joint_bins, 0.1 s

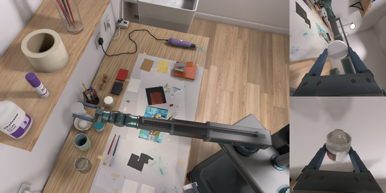R joints 38 165 161 0 16 5, 802 -760 211, 76 -59 27, 60 80 8, 66. L joints -9 60 43 90 -96 165, 487 -140 148, -26 -97 0, -25 7 97, 66. Torso joints 419. Camera 741 -158 1252, -25 -41 -88, -87 50 1

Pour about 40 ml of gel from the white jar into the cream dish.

128 128 128 130 128 133 179 128 128 128 128 128 128 177 128
